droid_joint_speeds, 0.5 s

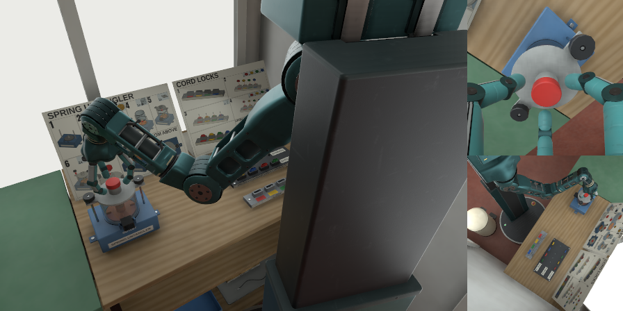R joints -64 30 98 -23 -94 -152, 328 422 184, 0 1 -100, -88 -47 -1, 56, tips 0 -36 152, 31 18 153, -31 18 152. Torso joints 699. Base. Camera -381 247 759, 78 -18 -60, -23 -97 0

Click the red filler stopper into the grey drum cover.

[0.00, 0.14, 0.27, -0.03, -0.38, -0.16, 0.62, 0.000, 0.000, 0.000, 0.000, 0.000, 0.000, 0.000, 0.000, 0.000, 0.000, 0.000, 0.000, 0.000]
